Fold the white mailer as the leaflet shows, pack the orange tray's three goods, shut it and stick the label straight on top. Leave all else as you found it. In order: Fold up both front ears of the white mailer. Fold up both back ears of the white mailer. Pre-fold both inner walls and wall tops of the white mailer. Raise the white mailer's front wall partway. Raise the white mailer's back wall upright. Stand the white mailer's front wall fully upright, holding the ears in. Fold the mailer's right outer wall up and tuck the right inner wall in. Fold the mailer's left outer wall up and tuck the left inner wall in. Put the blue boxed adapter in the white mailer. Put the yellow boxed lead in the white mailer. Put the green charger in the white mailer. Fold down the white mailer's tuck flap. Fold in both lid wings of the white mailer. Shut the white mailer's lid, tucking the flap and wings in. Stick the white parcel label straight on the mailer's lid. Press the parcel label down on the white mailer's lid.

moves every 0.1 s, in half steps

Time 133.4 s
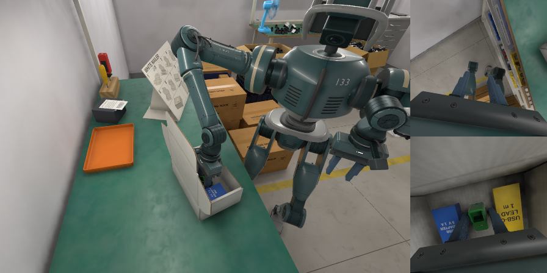C541 R503655361485598491451500587045e488552418 L599615340499600500411500546040e670571318

R505436503e499476533
R510420510
R511412520501500498500
R506410531502500497500
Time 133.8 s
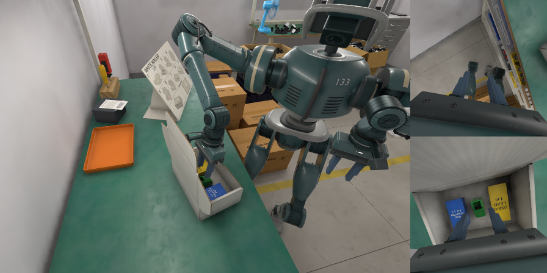C541 R504638363485598491451500587045e488545428 L599615340499600500411500546040e670571318

R495422553503500495500
R486440573506500492500
R478458584505500489500
R473470591505500489500
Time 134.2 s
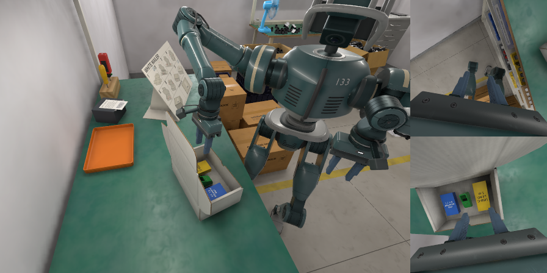C541 R501624378490599494451501587045e486545450 L599615340499600500411500546040e670571318

R468480595507500490500
R464488594508498488500e488604606
R464494584507498490500e491628586
R467500572506500495500e493656559
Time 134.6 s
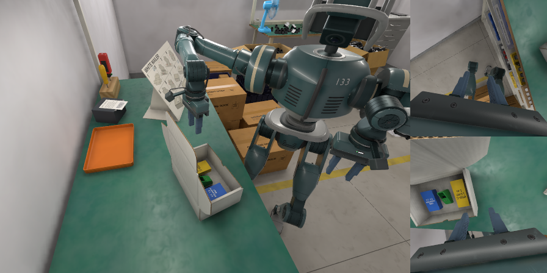C541 R493620398499600497451502587045e483568474 L599615340499600500411500546040e670571318

R470502562505500496500e503666524
R470504557e515638517
R472506551e521580519
R472506551e523532533
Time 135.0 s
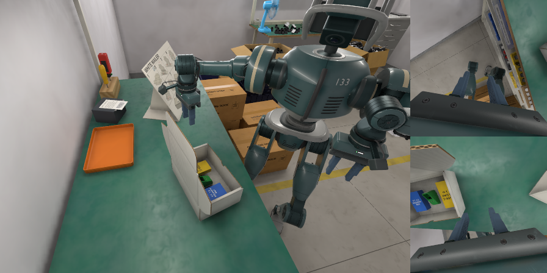C541 R487620410501600499450502587045e485597479 L599615340499600500411500546040e670571318

R468504553e526502547
R466504559e531500553
R467502558502502501500e529500542
R474500545e523496533
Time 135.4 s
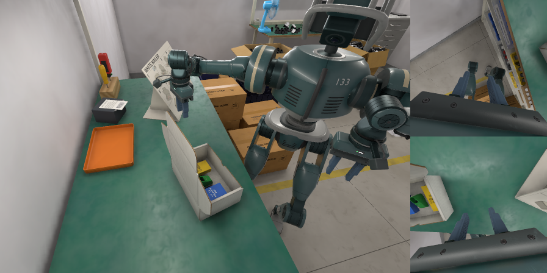C541 R480620422501600499451501587045e492599489 L599615340499600500411500546040e670571318

R482502529e515496520
R493500514502500501500
R498500503
hold
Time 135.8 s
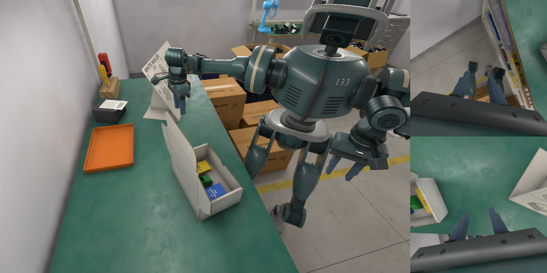C541 R478620426500600500451500587045e494598492 L599615340499600500411500546040e670571318

hold
hold
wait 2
R502500497500498500500
R504502491498496499500
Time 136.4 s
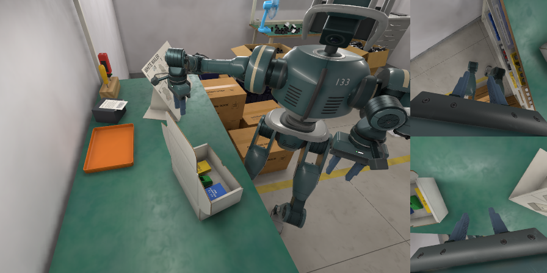C541 R478621425500600500450500587045e494598492 L599615340499600500411500546040e670571318

R504502483498494499500
R505502479498492499500e488500482
R508502474498492499500e486504478
R509502470498490499500e485498480
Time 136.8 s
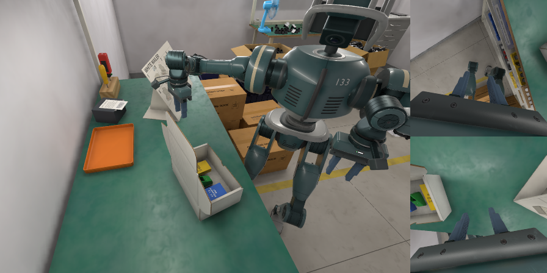C541 R480621420501600499445501583045e492598489 L599615340499600500411500546040e670571318

R511502466498488499500e483492479
R511500466498486499500e483490479
R512498465497486501500e484490477
R512498465497486501500e484484477
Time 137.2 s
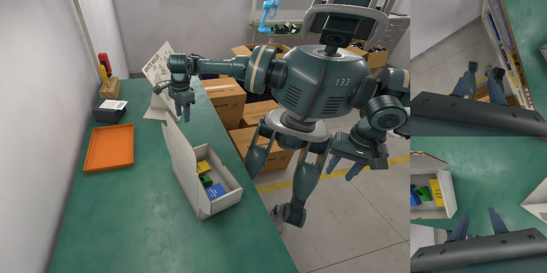C541 R482621412501600498437502577045e488596484 L599615340499600500411500546040e670571318

R511498466500486500500e483480476
R510498468502486501500e483478476
R509494472501488503500e486474478
R509494477501488503500e489470485
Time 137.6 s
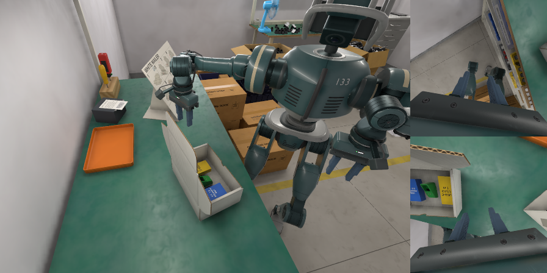C541 R484620406500600499429501571045e484590479 L599615340499600500411500546040e670571318

R504494483502490504500e491466484
R499494487504492505500e494464488 Le500500500
R495494494504496505500
R493496500504498505500
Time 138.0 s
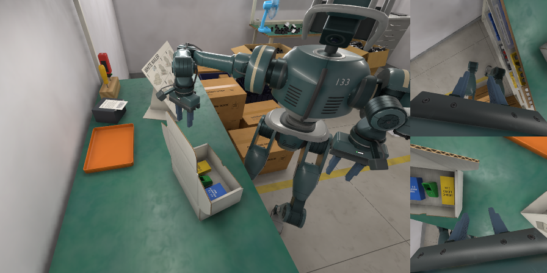C541 R484619404496600502426496567045e483582476 L599615340499600500411500546040e670571318

R490496508504500505500e504460505
R486496513504504505500e508458513
R482492519504506505500e512456518
R481496524503508502500e514464522
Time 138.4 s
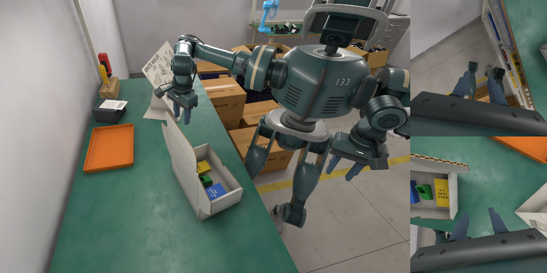C541 R481618408493600505428491569045e484573479 L599615340499600500411500546040e670571318

R479498527502510501500e517470524
R481500531500512500500e519478528
R483500532500512500500e520484531
R484502533500512500500e521484529
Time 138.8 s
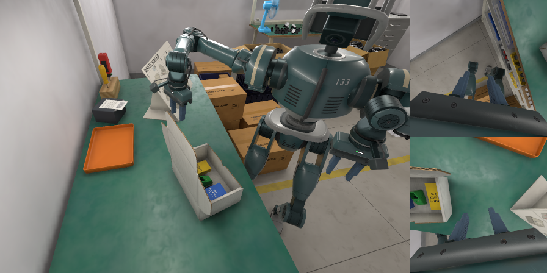C541 R476618414493600506435491576045e488568485 L599615340499600500411500546040e670571318

R486504534498514499500e523488530
R488506531497514498500e521494529
R489508529497512498500e521496529
R491508528496512495500e519502525
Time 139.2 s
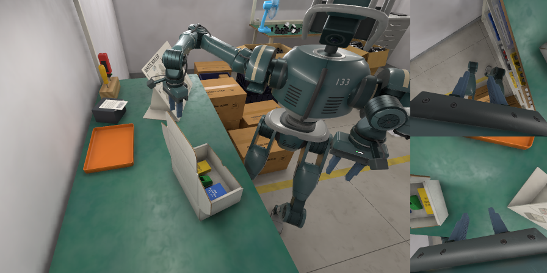C541 R474619422496600504443495582045e493566491 L599615340499600500411500546040e670571318

R495508525496512495500e517504521
R495508521497510498500e515504520
R497506518497508498500e513504516
R498506513497506498500e511504512
